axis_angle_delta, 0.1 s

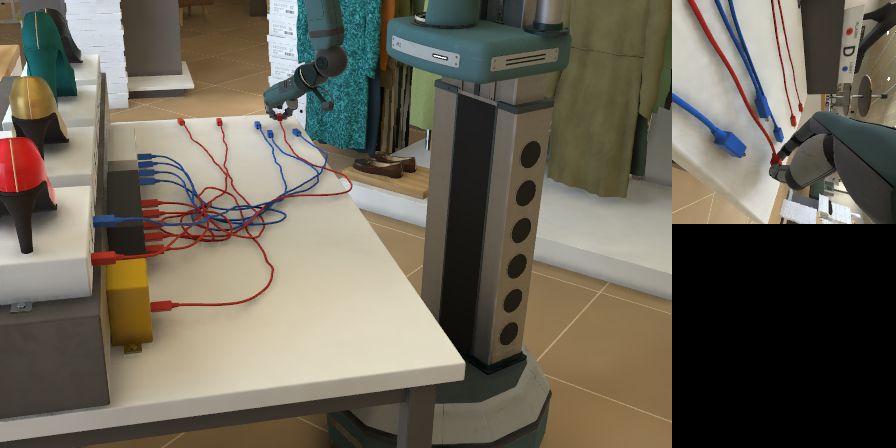R 207 -423 30, -30 -58 -76, 89 -46 0, 1, tips 15 35 124, 16 57 126, 6 44 69. Base. Camera 1215 1303 628, -52 -75 -41, -83 56 2

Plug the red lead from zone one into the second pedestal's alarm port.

position: 2.3 0.4 3.1; rotation: 0.04 0.16 0.99 3.4; gripper: 0.0; thumb: 0.1 0.7 -0.1; index: 0.1 -0.8 -0.3; middle: 0.0 0.0 -0.3
base: 0.0 0.0 0.0
